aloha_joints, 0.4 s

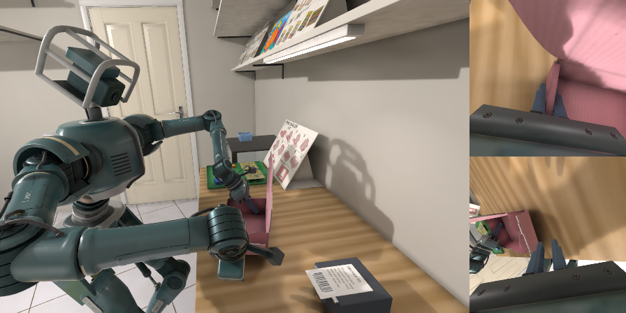R joints 83 57 -86 78 -59 77 -164, 518 -264 102, -2 59 -81, 1 -81 -59, 16. L joints 98 27 -120 104 -130 61 -83, 540 103 25, 58 2 -81, 4 -100 0, 9. Torso joints 326. Base. Camera 591 -708 500, -14 94 -30, 99 14 -5
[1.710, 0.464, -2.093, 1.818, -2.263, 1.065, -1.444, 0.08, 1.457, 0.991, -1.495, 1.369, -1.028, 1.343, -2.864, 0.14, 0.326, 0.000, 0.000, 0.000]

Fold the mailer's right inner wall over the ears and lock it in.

[1.702, 0.462, -2.097, 1.812, -2.274, 1.063, -1.437, 0.06, 1.389, 0.951, -1.507, 1.386, -0.931, 1.226, -2.906, 0.50, 0.326, 0.000, 0.000, 0.000]
